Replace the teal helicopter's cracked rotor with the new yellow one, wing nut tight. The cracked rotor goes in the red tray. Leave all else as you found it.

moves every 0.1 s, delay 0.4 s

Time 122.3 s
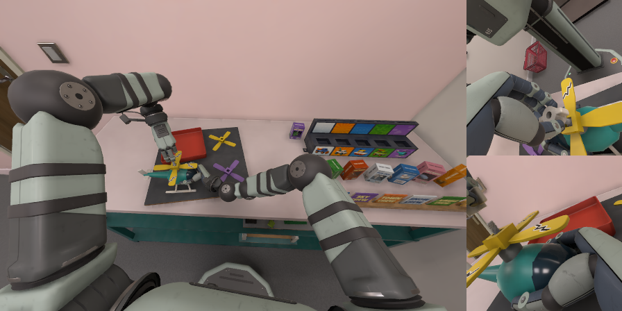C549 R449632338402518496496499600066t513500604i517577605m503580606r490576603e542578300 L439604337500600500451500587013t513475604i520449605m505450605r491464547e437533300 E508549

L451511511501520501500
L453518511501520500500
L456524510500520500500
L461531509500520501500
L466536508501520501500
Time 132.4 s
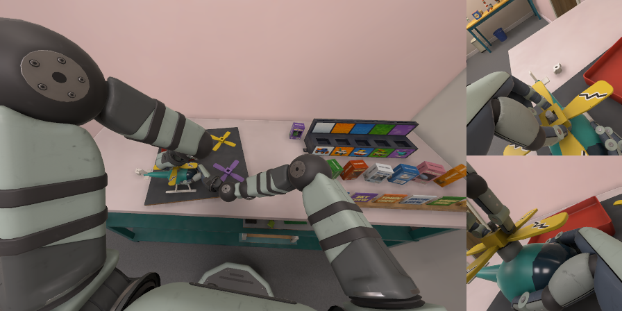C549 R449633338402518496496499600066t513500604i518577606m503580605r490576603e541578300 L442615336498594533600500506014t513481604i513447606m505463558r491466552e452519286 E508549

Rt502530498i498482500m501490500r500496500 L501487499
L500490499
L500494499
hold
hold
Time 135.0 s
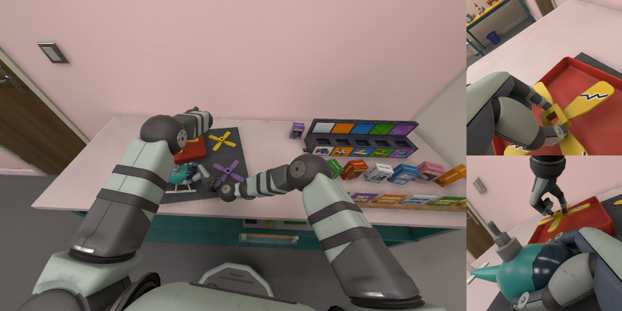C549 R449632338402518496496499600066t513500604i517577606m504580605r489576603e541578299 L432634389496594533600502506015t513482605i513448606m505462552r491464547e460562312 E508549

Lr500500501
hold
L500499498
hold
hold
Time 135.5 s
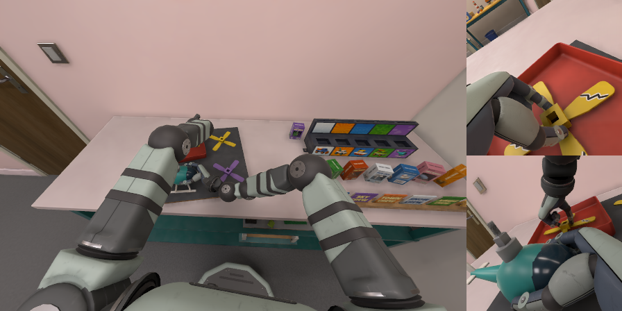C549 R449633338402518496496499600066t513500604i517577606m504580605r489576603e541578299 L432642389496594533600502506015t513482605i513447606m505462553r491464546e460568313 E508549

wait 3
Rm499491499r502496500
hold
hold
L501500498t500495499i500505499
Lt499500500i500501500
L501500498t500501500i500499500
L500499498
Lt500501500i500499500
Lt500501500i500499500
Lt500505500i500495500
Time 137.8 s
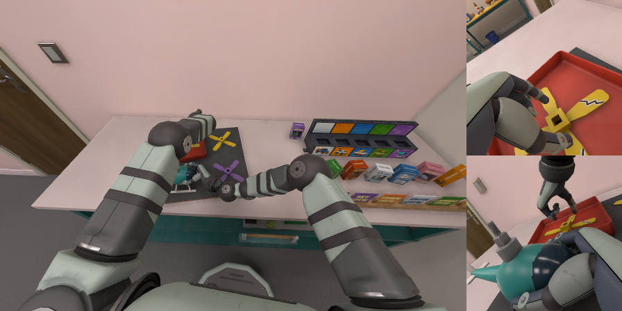C549 R449633338402518496496499600066t513500604i517577606m503580605r490576603e541578300 L438633391497594533600502505032t512491605i513432606m505463561r491466555e465565311 E508549

L522497503495532515500
L522498503494533514500
L522498503493533514500e502487495
L522499504493533514500e499491498
L522500504492533513500e496492499
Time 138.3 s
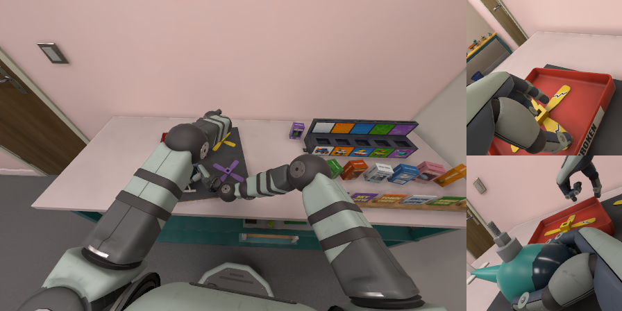C549 R449632338402518496496499600066t513500604i517577606m503580605r490576603e541578299 L452630394492595530594517471030t513490605i513432606m505464562r491466555e472562308 E508549

L522500504492533512500e496491499
L522500504491533512500
L522500504491533512500
L522502503490533512500
L521502504490533511500
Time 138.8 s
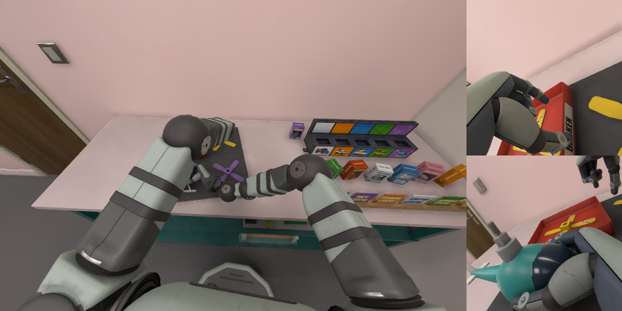C549 R449632338402517496496499600066t513500604i517577606m503580605r490576603e541578300 L464630397483596524550529418030t513490605i513432606m505464562r491466555e474554305 E508549

L521504504489532511500
L518506503490529510500
L515507502491526508500
L510507501493520506500
L505506500494514504500
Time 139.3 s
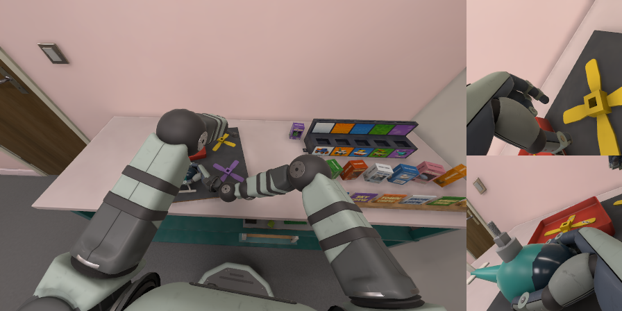C549 R449633338402518496496499600066t513500604i517577606m503580605r490576603e541578300 L474631399476595520496519402030t513490605i513432606m505464562r491466555e473552305 E508549

L502504499497507502500
hold
Ri499483500m501491500r500496500
L500499498500500500500
L500500499t500498500i499501500
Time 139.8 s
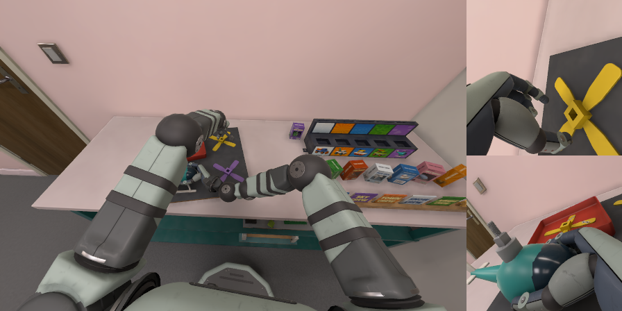C549 R449633338402518496496499600066t513500604i517577606m503580605r490576603e541578299 L480635400470594516454500411030t513490605i513432606m505464562r491466555e469557308 E508549

L500506500t500495500i499504500
L500513501
L500516501t500496500i500505500
L500516499t500496500i500507500
L501512499t500495500i500507500
L501508499i500508500
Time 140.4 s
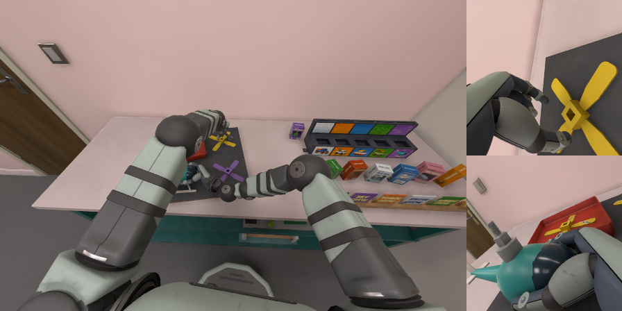C549 R449633338402518496496499600066t513500605i517577606m503580605r489576603e541578300 L481636401470594516453500412028t513489605i512433606m505464562r491466555e469558308 E508549

Lt500495500i501508500
Lt500495500i501508500
Lt500497499i501506498
Lt501491498i502512496m500500499r500500499
Lt501484496i502517494m500500497r500500497
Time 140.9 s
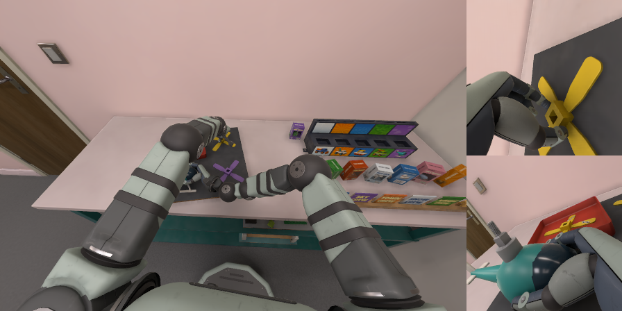C549 R449633338402518496496499600066t513500605i517577606m503580605r489576603e541578299 L481644401470594516453500412017t513482605i512442606m505464562r491466555e469564310 E508549

L500500498t501486497i502513496
Lt501488497i502511497m500500497
Lt501490498i501509498m500500497r500500498
L500498498t501489498i501511497r500500498
L500494498t501487497i502513496m500500497r500500498
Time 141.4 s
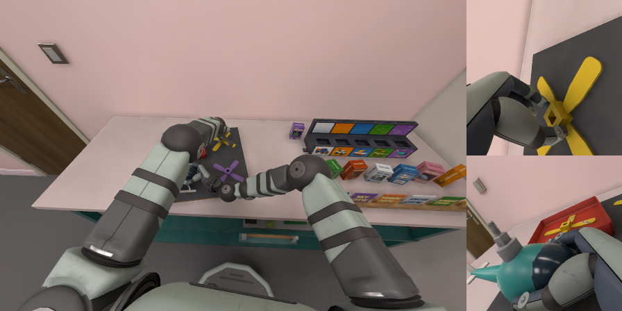C549 R449633338402518496496499600066t513500605i517577606m503580605r489576603e541578300 L481644401470594516453500412014t513481605i513446606m505464561r491466554e469565310 E508549

L500488499t501489497i502511496r500500498
L500482498500501500500t501491498i501508497m500500498r500499498
L498471494500504500500i501508498m500500498r500499498
L494460489500508499500m500499498
L488454481499513499500t501490498i502509498r500499499
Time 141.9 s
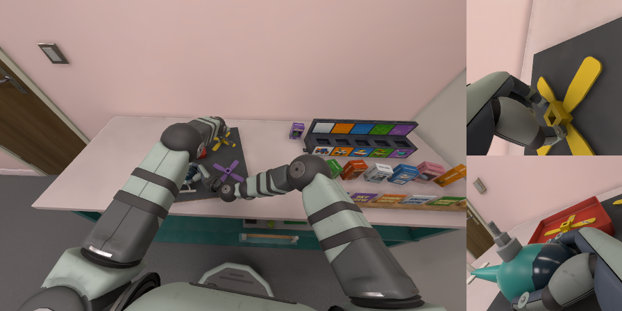C549 R449633338402517496496499600066t513500605i517577606m503580605r489576603e541578299 L481643401470594516453500412014t513481605i513446606m506463556r491466550e469564310 E508549

L484455472498517499500t500491499i501509498r500499499
L480459465498519499500i501510497
L477464461499519499500t501489498i502512497
L475469458499519499500t501487497i502513496
L474473456499519499500t501485496i502514495
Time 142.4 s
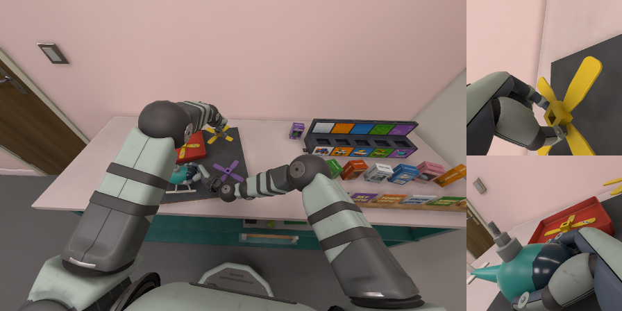C549 R449633338402518496496499600066t513500605i517577606m503580605r489576603e541578299 L477623394474595519439499421015t513481604i513446606m506462553r491464548e464543304 E508549

L473477454500519500500t502483495i502516494
L471481452500519500500t502482495i503517494r500500499
L471485452500519500500
L471487451500519501500m500500499
L471491451501519501500
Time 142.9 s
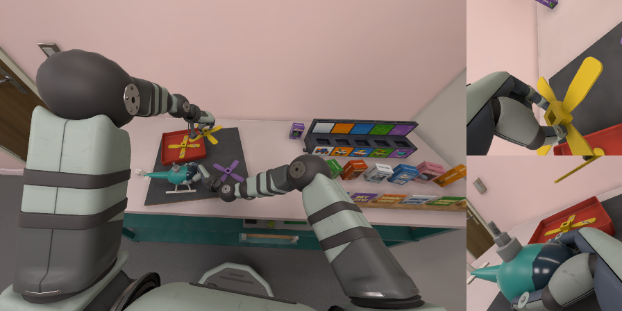C549 R449633338402518496496499600066t513500605i517577606m503580605r489576603e541578300 L466609375483595525418500443014t513481605i513446605m506462553r491464547e455527294 E508549

L471495452501518501500
L473501456501517501500
L477506462501515502500
L484510473501511502500
L491511484501508501500
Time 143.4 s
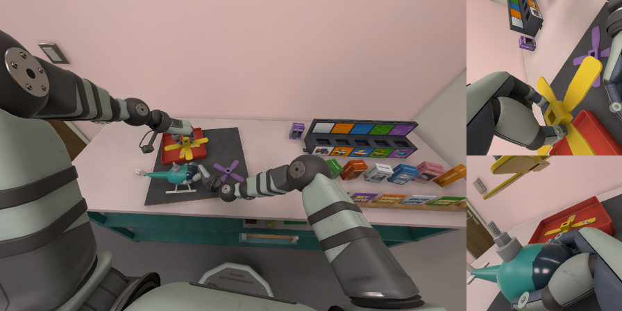C549 R449633338402518496496499600066t513500605i517577606m503580605r489576603e541579300 L450602349493595532403501476014t513481604i513446605m506462552r491464547e440514280 E508549

L497508492t501487497i502512496
L499503497t501492498i501508498
Lm500500501
Lr500500501
hold
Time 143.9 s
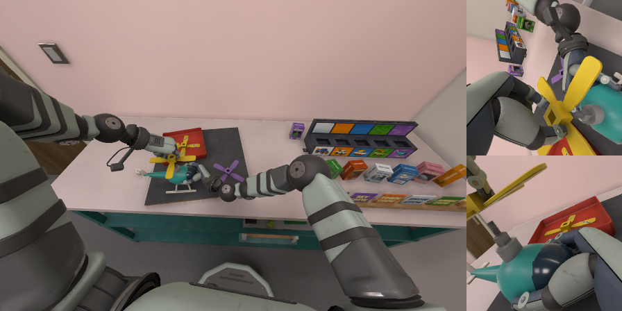C549 R449633338402518496496499600066t513500605i517577606m503580605r489576603e542579300 L443607337498594535400500494014t513481604i513446605m506462552r491464547e434514278 E508549

hold
hold
Rt501530498i500483500m500490500r502496500 L501500500
hold
hold
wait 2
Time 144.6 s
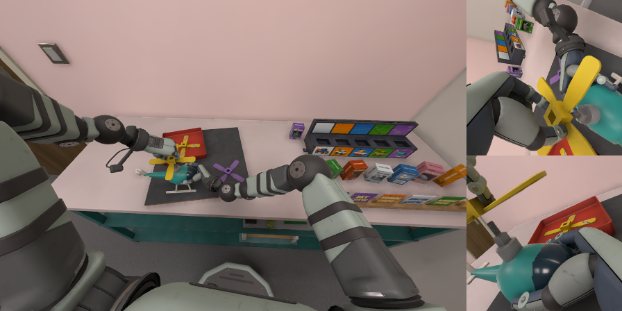C549 R449633338402518496496499600066t513500605i517577606m503580605r489576603e541578300 L443607337497594534400499494015t513481604i513446606m506463553r491464547e434514278 E508549

L501501498499501499500
L501503498499502499500
L501506498499502499500
L501508498
L501508499
L501508499
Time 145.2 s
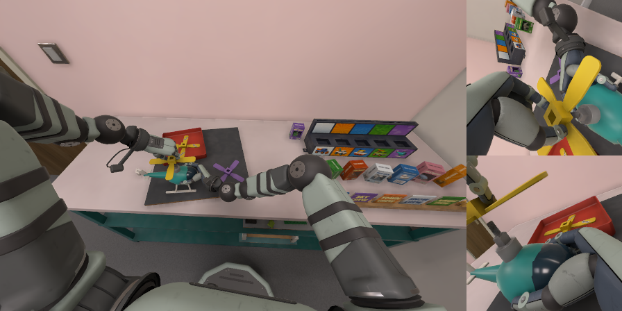C549 R449633338402518496496499600066t513500605i518577606m503580606r490576602e541578300 L443608337498594534400500495015t513481604i513446606m506463553r491464547e433515279 E508549

L501508499
L501507498
L501506498
L501506498
L501506499t499491499
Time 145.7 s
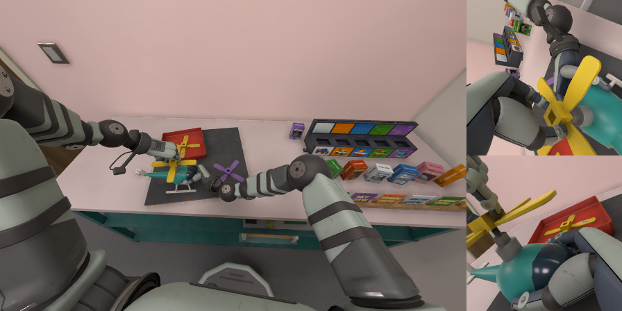C549 R449633338402518496496499600066t513500605i518577606m503580606r490576602e542578300 L443612337499594533400501496015t513481604i513446606m506463553r491464547e433517282 E508549

L501504499
L501502499
hold
hold
hold
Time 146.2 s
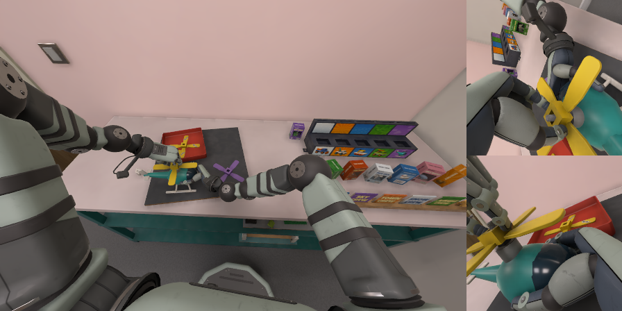C549 R449633338402518496496499600066t513500605i518577606m503580606r490576602e542578300 L443616336499594533400501496015t513481604i513446606m506463553r491464547e432518284 E508549

L501500499t501495499i501504499
L501501499t501500500i500501500
Rt502530497i498483499 Lt500501500i500499500
hold
Lt500501500i500499500
Li500499500
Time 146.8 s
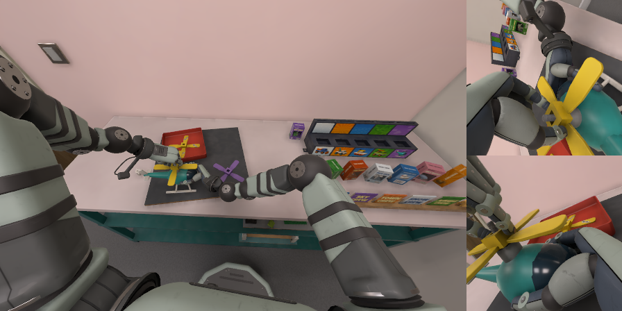C549 R449633338402518496496499600066t513500605i518577606m503580606r490576602e542578300 L443617336499594533400501496016t513482605i513445606m506463553r491464547e432519285 E508549

L500498499t500505500i500495500
L500496499t500507500i500490500m500501504r500501504
L501491499t500509500i500488500m500501506r500502505
L500484499500500499500t500507500i500490500m500501506r500502506
L494480500500495498500t500503499m500500505r500501504
L488479502499487496500r500500503
L484484503498475492500t500499500
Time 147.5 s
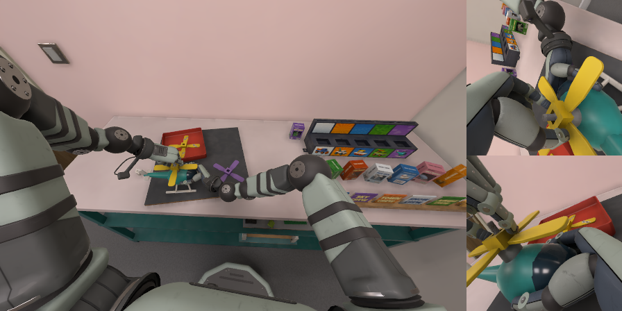C549 R449633338402518496496499600066t513500604i517577605m503580606r490576602e542578300 L443616337499594533400501496024t512487605i513439606m506463554r491464548e432519284 E508549

L482491504497464488500m500500501
L482495504497458486500
L481497504496456487500e507496493
L482498504496456488500e525496503
L483499505496457489500e535498510
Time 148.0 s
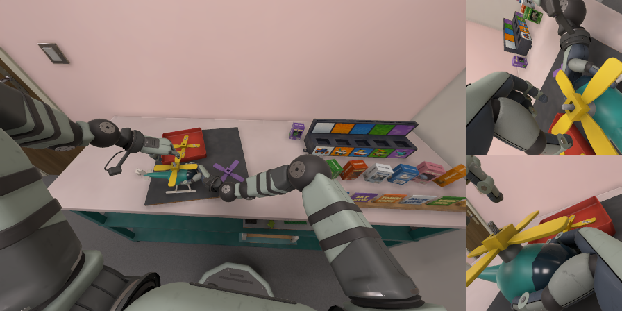C549 R449633338402518496496499600066t513500604i517577605m503580606r490576602e541578300 L439608338499595531403507478034t512493604i513430606m506464561r491466555e429515278 E508549

L483501505496456489500e536498508
L482502504496456490500e537500505
L481502504496456490500e544503505
L481502504496456491500e550507508
L482503504496455492500e549510507
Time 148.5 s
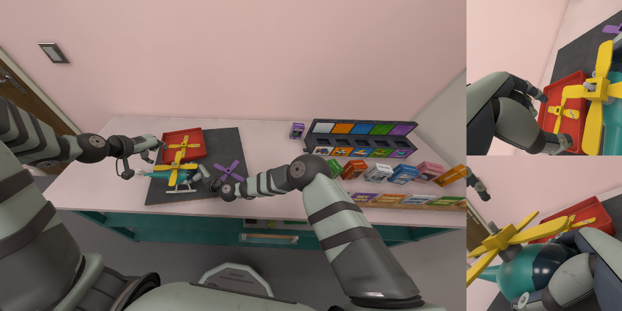C549 R449633338402518496496499600066t513500604i517577605m503580606r490576602e542578300 L428607340500597524456521413033t512492605i513430606m506464562r491466555e439512276 E508549

L482503505496455493500e544512508
L483504504496455493500e527511507
L482504504497454493500e511508508
L482505504497454494500e503509512
L481506504496454495500e503515520
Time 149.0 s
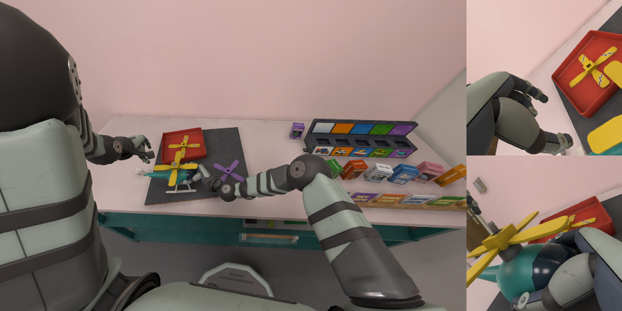C549 R449633338402518496496499600066t513500604i517577605m503580606r490576602e541578300 L419608343500599517527516405033t512492605i513430606m506464562r491466555e457514278 E508549

L483507504496455496500e501519525
L484507504496455497500
L484508504496454497500
L483509503496454498500
L483511503496454498500
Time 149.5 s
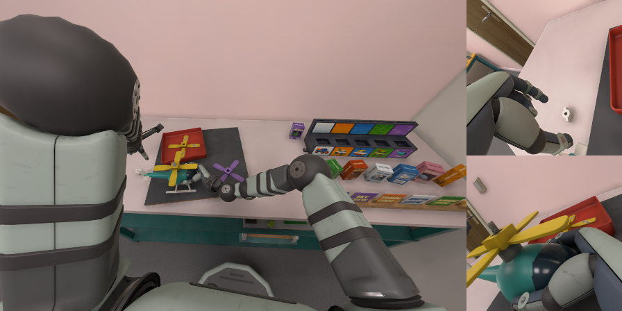C549 R449633338402518496496499600066t513500604i517577605m503580606r490576602e541578300 L409611345501600510589504454033t512492605i513430606m506464562r491466555e464519283 E508549

L484513503496458499500
L480522504497470499500
L475531505498484500500
L478536504500495500500
L485536502500499500500
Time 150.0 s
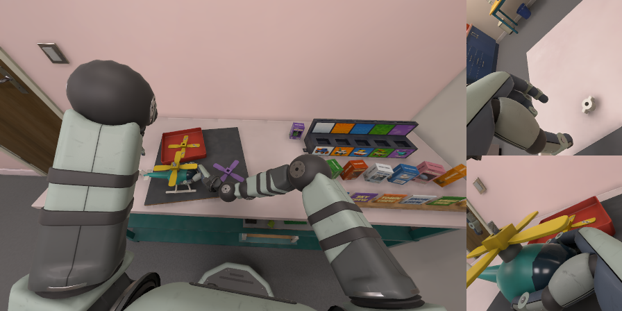C549 R449633338402518496496499600066t513500604i517577605m503580606r490576602e541578300 L400616347500600503594499533033t512492605i513430606m506464562r491466555e457531298 E508549

L493529500
L498520499
L501510499
hold
hold
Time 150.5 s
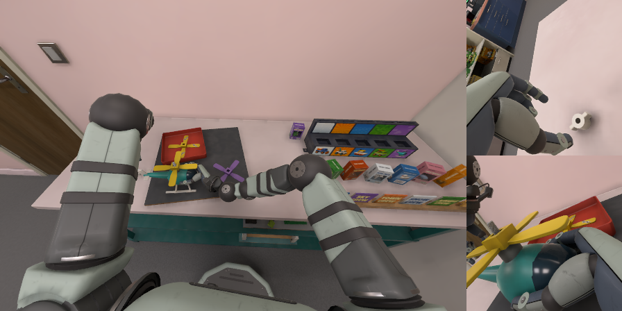C549 R449633338402518496496499600066t513500604i517577605m503580606r490576602e542578299 L390631350501600500581500559033t512492605i513430606m506464562r491466555e445548309 E508549

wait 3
Lt500502500i501497500m499500504
Lt500508500i503491500m499497518
Lt500514500i505487500m499479536
Lt500515498i505487499m500459536
Lt500511498i504490498m501451523
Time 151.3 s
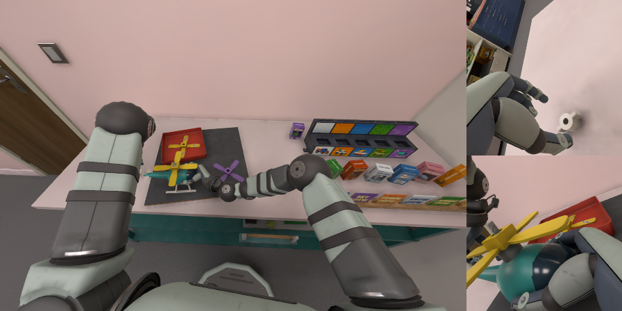C549 R449633338402518496496499600066t513500604i517577605m503580606r490576602e542578300 L389637350500600500581500559033t512492605i513429606m506464562r491466555e444552310 E508549

Lm501468507
Lm501483500
Li501499500
L501500499t500498501i501504501m500502500
L501506498501502500500t500494501i500508501m500508500
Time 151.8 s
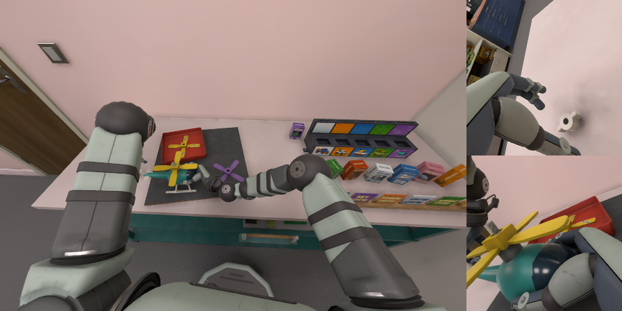C549 R449633338402518496496499600066t513500604i517577605m503580606r490576602e542578300 L389637350500600500581500559081t512509604i519412605m505420606r491466555e444552310 E508549

L502513498501503500500t500491501i500510500m500511500
L502516498t500489501i500508499m500511500
L501515499500501501500t501491500m500511500
L500512499t500494499i500505499m500511500
L501508498500500500500t500495499i500507500m500511500
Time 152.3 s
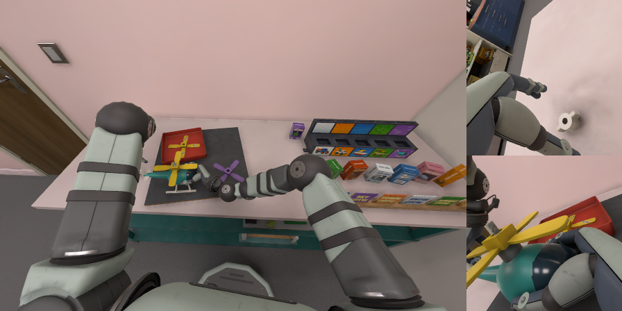C549 R449633338402518496496499600066t513500604i517577605m503580606r490576602e541578300 L389638350500600500581500558081t512509604i520417606m505415605r491466555e444552311 E508549

L501503498t500493500i500510500m500511500
Lt500491500i500511500m500511500
Rt503531497i500483500r500496500 Lt500490500i500511500m500511500
Lt500490500i500511500m500511500
Lt500490500i500511500m500505500
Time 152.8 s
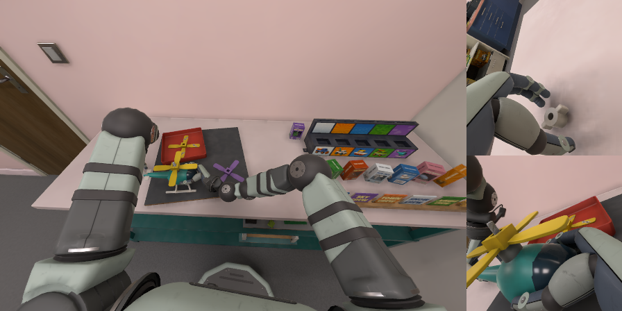C549 R449633338402518496496499600066t513500604i517577605m503580606r490576602e542578299 L389646349500600500583500556050t512495605i520430605m505434605r491466555e443556312 E508549

Lt500489500i500505500m500504500
Lt500489500i500505500
Lt500496499i500503499m500504499
L501497499t501493497i499506498m500507497r500500498
L501494499t501488495i499508497m499509496
